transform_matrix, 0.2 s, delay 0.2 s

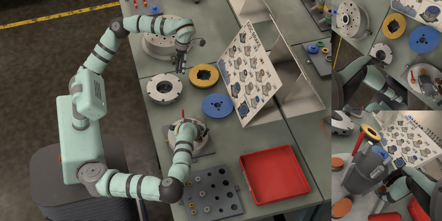R 540 -53 957, 0 7 -100, 84 54 3, 24, tips 12 21 104, 17 57 105, 3 57 105. L 523 169 1148, -26 -68 -69, 4 -72 69, 81, tips 13 10 103, 18 -89 104, 3 -90 105. Base. Camera 281 -1041 2545, 8 59 -80, 97 -22 -7
right matrix: -0.540 0.842 -0.005 0.540 0.840 0.539 0.066 -0.053 0.058 0.032 -0.998 0.957; gripper: 0.024; thumb: 0.012 0.021 0.104; index: 0.017 0.057 0.105; middle: 0.003 0.057 0.105
left matrix: 0.965 0.036 -0.258 0.523 -0.154 -0.720 -0.677 0.169 -0.211 0.693 -0.689 1.148; gripper: 0.081; thumb: 0.013 0.010 0.103; index: 0.018 -0.089 0.104; middle: 0.003 -0.090 0.105
base: 0.000 0.000 0.000

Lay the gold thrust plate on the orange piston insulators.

right matrix: -0.556 0.831 0.002 0.540 0.831 0.556 0.031 -0.053 0.025 0.019 -1.000 1.029; gripper: 0.070; thumb: 0.012 -0.004 0.104; index: 0.017 0.082 0.105; middle: 0.004 0.082 0.105
left matrix: 0.965 0.036 -0.258 0.522 -0.154 -0.720 -0.676 0.169 -0.210 0.693 -0.690 1.148; thumb: 0.013 0.011 0.103
